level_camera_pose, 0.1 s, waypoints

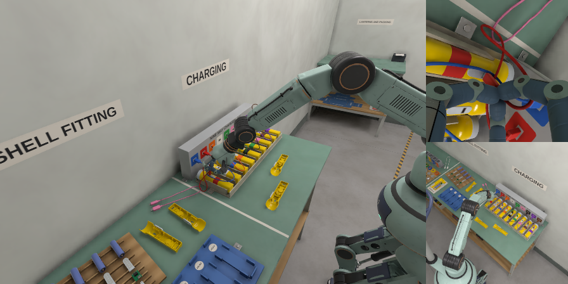R -34 595 732, -52 83 18, -69 -54 49, 0, tips 0 -5 131, 9 4 133, -7 5 133. Base. Camera 679, -2 53 85, 100 4 0
R492649433448583518431446549000t500500500i500500500m500500500 B500500500

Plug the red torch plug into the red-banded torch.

R491652433449584519432447550000t500507494i485493488m513491489
